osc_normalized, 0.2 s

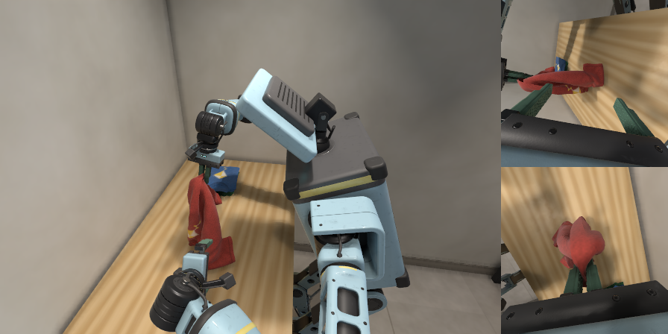R 464 -14 1118, 15 10 -98, 98 -13 14, 8. L 374 287 1068, 1 -82 -58, -1 58 -82, 110. Base. Camera 201 704 1650, 12 -84 -54, -99 -14 1

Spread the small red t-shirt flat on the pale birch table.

[0.045, -0.010, 0.180, 0.048, -0.085, 0.077, 0.89, 0.000, 0.000, 0.000, 0.000, 0.000, 0.000, -1.00, 0.000, 0.000, 0.000]
